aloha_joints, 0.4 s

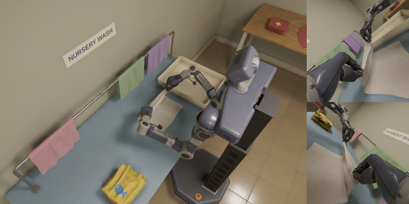R joints 18 16 -1 88 65 -84 -81, 505 -137 941, 32 39 -86, 33 80 49, 0, tips 15 40 125, 23 47 125, 4 50 127, -10 43 56, -22 42 51. L joints 19 14 -3 91 65 -84 -79, 496 129 942, 32 -39 -86, -33 81 -49, 0, tips 15 -40 125, 23 -49 125, 6 -52 127, -10 -43 55, -22 -42 51. Torso joints 649. Base. Camera -22 854 2218, 34 -51 -79, -81 -58 3
[0.332, 0.242, -0.045, 1.583, 1.129, -1.464, -1.384, 0.00, 0.015, -0.040, 0.125, 0.023, -0.049, 0.125, 0.006, -0.052, 0.127, -0.010, -0.043, 0.055, -0.022, -0.042, 0.051, 0.317, 0.275, -0.011, 1.535, 1.132, -1.473, -1.406, 0.00, 0.015, 0.040, 0.125, 0.023, 0.047, 0.125, 0.004, 0.050, 0.127, -0.010, 0.043, 0.056, -0.022, 0.042, 0.051, 0.649, 0.000, 0.000, 0.000]

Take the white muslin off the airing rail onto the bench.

[0.361, 0.099, -0.028, 1.633, 1.138, -1.504, -1.481, 0.00, 0.017, -0.061, 0.117, 0.021, -0.041, 0.122, 0.005, -0.040, 0.121, -0.010, -0.043, 0.056, -0.021, -0.041, 0.051, 0.363, 0.163, 0.011, 1.560, 1.142, -1.539, -1.504, 0.00, 0.017, 0.060, 0.117, 0.021, 0.040, 0.122, 0.005, 0.039, 0.121, -0.010, 0.043, 0.056, -0.021, 0.042, 0.051, 0.649, 0.000, 0.000, 0.000]
